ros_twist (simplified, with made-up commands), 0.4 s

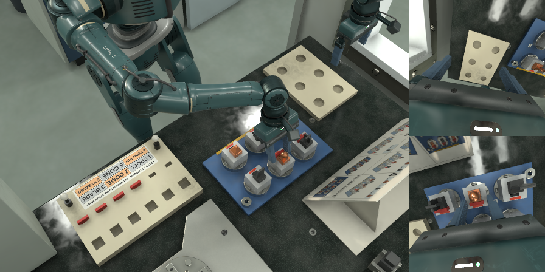R 606 -36 84, 29 -5 -96, -13 -99 1, 44. L 562 302 184, 0 0 -100, -8 -100 0, 110. Base. Camera 887 -568 1085, -39 36 -85, 71 71 -2

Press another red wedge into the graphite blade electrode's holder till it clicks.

right_twist: {linear: {x: -0.006, y: -0.009, z: 0.111}, angular: {x: 0.00, y: 0.00, z: 0.00}}
right_gripper: {position: 0.044}
left_twist: {linear: {x: 0.000, y: 0.000, z: 0.000}, angular: {x: 0.00, y: 0.00, z: 0.00}}
left_gripper: {position: 0.110}
cmd_vel: {linear: {x: 0.000, y: 0.000}, angular: {z: 0.000}}
